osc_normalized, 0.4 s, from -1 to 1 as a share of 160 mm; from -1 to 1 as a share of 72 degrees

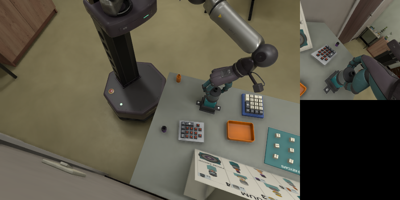R 621 106 150, 1 -1 -100, -60 -80 0, 45, tips 12 18 124, 24 77 126, 7 79 126, -10 43 55, -22 41 51. Base. Camera 803 -312 891, -39 21 -89, 60 80 -7

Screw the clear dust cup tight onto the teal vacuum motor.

[-0.001, 0.002, 0.006, 0.000, 0.000, 0.000, -0.25, -0.043, -0.168, 0.019, 0.012, 0.098, 0.006, 0.008, 0.112, 0.013, 0.000, -0.004, 0.007, 0.002, -0.006, 0.009, 0.000, 0.000, 0.000]
